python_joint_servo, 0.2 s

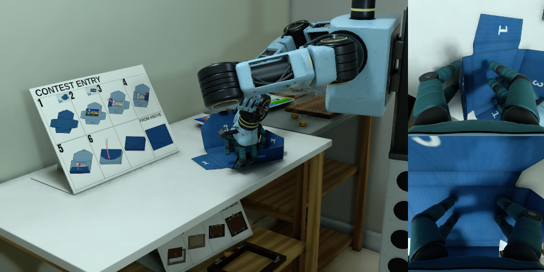R joints 84 35 -110 108 -102 69 25, 402 -104 794, 0 0 -100, -63 -78 0, 70, tips 19 -43 129, 19 43 129, -19 43 129, -19 -43 129. L joints 81 38 -113 126 -137 58 64, 383 36 813, 33 -28 -90, 69 -57 44, 45, tips 19 30 131, 19 -32 132, -19 -32 131, -19 30 131. Torso joints 673. Base. Camera -155 1505 1394, 38 -87 -31, -92 -40 -1
right.servo_j([1.467, 0.612, -1.923, 1.885, -1.787, 1.209, 0.439])
right.gripper.move(0.070)
right.move_thumb(0.019, -0.043, 0.129)
right.move_index(0.019, 0.043, 0.129)
right.move_middle(-0.019, 0.043, 0.129)
right.move_ring(-0.019, -0.043, 0.129)
left.servo_j([1.422, 0.666, -1.970, 2.199, -2.396, 1.008, 1.113])
left.gripper.move(0.045)
left.move_thumb(0.019, 0.030, 0.131)
left.move_index(0.019, -0.032, 0.132)
left.move_middle(-0.019, -0.032, 0.131)
left.move_ring(-0.019, 0.030, 0.131)
torso.move(0.673)
base.move(0.000, 0.000, 0.000)

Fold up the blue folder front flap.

right.servo_j([1.454, 0.604, -1.933, 1.872, -1.800, 1.198, 0.443])
right.gripper.move(0.069)
right.move_thumb(0.018, -0.043, 0.130)
right.move_index(0.019, 0.042, 0.130)
right.move_middle(-0.019, 0.043, 0.130)
right.move_ring(-0.019, -0.048, 0.129)
left.servo_j([1.453, 0.637, -1.942, 2.171, -2.311, 1.025, 1.078])
left.gripper.move(0.043)
left.move_index(0.019, -0.030, 0.131)
left.move_middle(-0.019, -0.030, 0.131)
